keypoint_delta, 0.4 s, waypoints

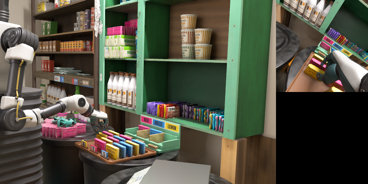R -182 370 1545, 14 96 25, 78 -26 57, 14, tips 15 27 124, 15 68 125, 6 44 74, -10 40 66, -22 39 59. Base. Camera 1087, 0 11 99, 100 -2 0

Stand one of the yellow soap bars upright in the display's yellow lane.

R500509501497501497504499502t500500500i500500500m500500500l501500500 B500500500
